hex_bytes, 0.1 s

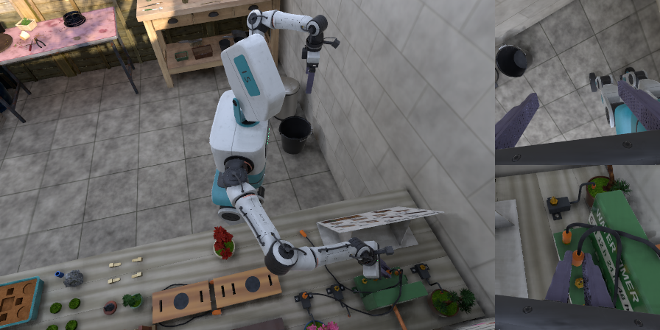R 488 1161 254, 62 77 -14, -21 -1 -98, 17. L 236 831 1027, 0 100 0, -12 0 -99, 128. Base. Camera 1273, -5 83 56, 100 6 0

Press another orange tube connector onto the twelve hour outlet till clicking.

7F77F5863800800800FFF800800800800800800000800800800
